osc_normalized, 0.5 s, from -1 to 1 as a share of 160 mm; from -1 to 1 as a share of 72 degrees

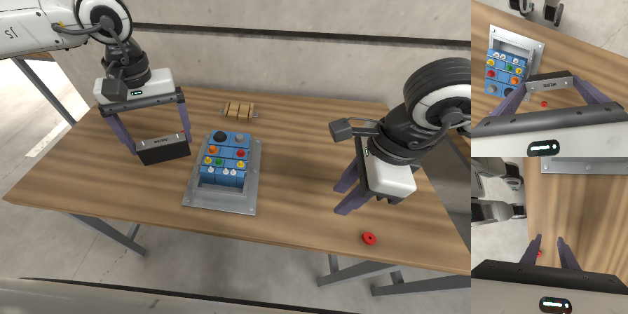R 354 -204 103, 1 0 -100, 98 -19 1, 43. L 444 216 143, 1 0 -100, -40 92 0, 119. Base. Head 5 52. Camera 146 8 484, 62 6 -78, 10 -100 0

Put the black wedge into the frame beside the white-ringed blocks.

[-0.269, -0.529, -0.061, 0.001, -0.003, -0.032, 0.34, -0.234, -0.661, 0.009, 0.000, 0.002, -0.272, -0.70, 0.000, 0.000, 0.000, 0.000, 0.000]
